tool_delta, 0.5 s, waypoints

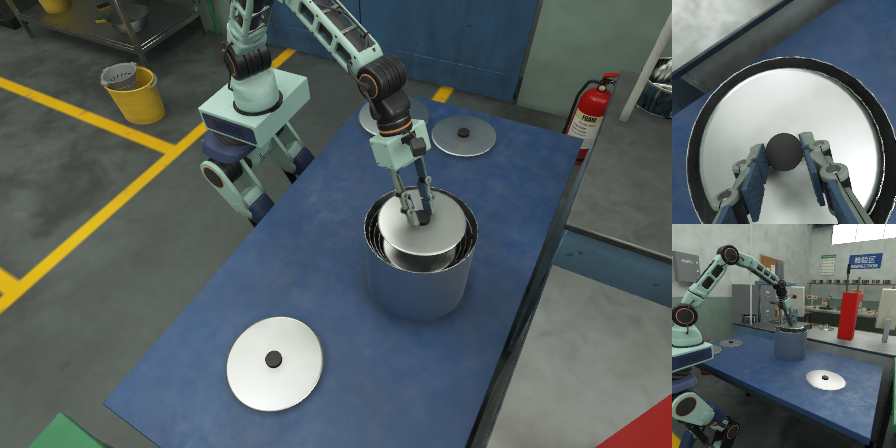R 111 711 613, 25 91 -33, -78 -1 -62, 34. Base. Camera 971, -7 77 64, 100 9 0

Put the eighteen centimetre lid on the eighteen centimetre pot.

R488499523500500500499
